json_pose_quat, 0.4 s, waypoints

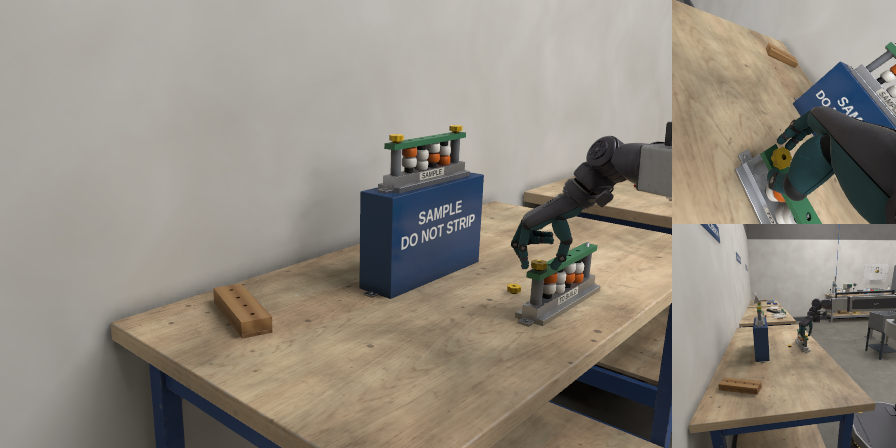R 665 -78 118, 0 -2 -100, 79 62 -1, 38, tips 15 21 121, 23 74 123, 6 74 123, -8 31 78, -18 32 70. Base. Camera -78 921 526, 79 -55 -27, -58 -82 0
{"arm": {"position": [0.665, -0.078, 0.118], "rotation": [0.002, 0.438, 0.899, -0.008], "gripper": 0.038, "thumb": [0.015, 0.021, 0.121], "index": [0.023, 0.074, 0.123], "middle": [0.006, 0.074, 0.123], "ring": [-0.008, 0.031, 0.078], "little": [-0.018, 0.032, 0.070]}, "base": [0.000, 0.000, 0.000]}

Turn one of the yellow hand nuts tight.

{"arm": {"position": [0.665, -0.080, 0.119], "rotation": [0.000, 0.095, 0.996, -0.003], "gripper": 0.023, "thumb": [0.015, 0.028, 0.122], "index": [0.023, 0.067, 0.123], "middle": [0.006, 0.068, 0.123], "ring": [-0.008, 0.031, 0.077]}}
